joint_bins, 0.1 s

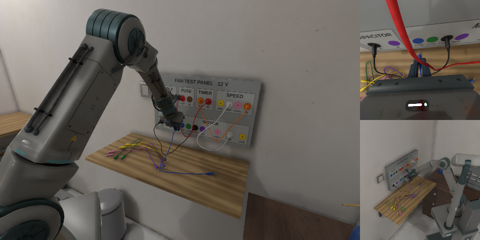R joints -23 32 23 100 136 -17 -141, 559 412 157, 46 38 -80, 62 -79 -1, 9. Torso joints 555. Base. Camera 212 -313 487, 42 84 -34, 90 -44 2

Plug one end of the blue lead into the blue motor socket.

129 130 130 124 128 126 126 1 128 128 128 128
